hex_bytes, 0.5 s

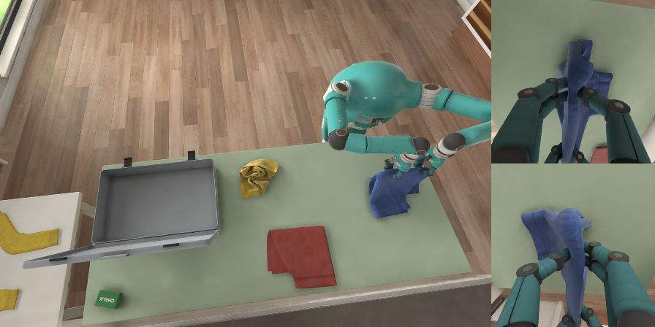R 698 1098 449, 1 99 -10, -12 11 99, 4, tips 0 -10 143, 12 11 145, -12 12 145. L 849 1098 468, 2 99 -11, 13 -11 -99, 4, tips 0 11 143, 12 -10 145, -12 -9 145. Base. Camera 1269, 0 91 42, 100 0 0

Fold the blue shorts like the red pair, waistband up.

8039E99797B3800800FFF8008008008008008008008008007F361C97C84D807802FFF800800800800800800800800800800800800
